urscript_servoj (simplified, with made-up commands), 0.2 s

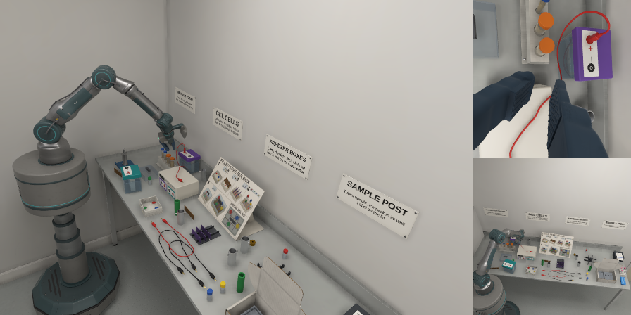R joints 22 41 95 42 41 49, 660 -139 1098, 34 34 -88, 93 -27 25, 22. Torso joints 348. Base. Camera -53 -1713 1920, 55 70 -45, 81 -58 8
servoj([0.3876, 0.7085, 1.6515, 0.7334, 0.7135, 0.8603])
rq_move(192)
set_torso([0.348])
set_base([0.000, 0.000, 0.0000])

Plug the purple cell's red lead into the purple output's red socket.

servoj([0.3645, 0.6409, 1.7018, 0.5367, 0.6515, 0.9330])
rq_move(184)
set_base([0.000, 0.000, -0.0002])
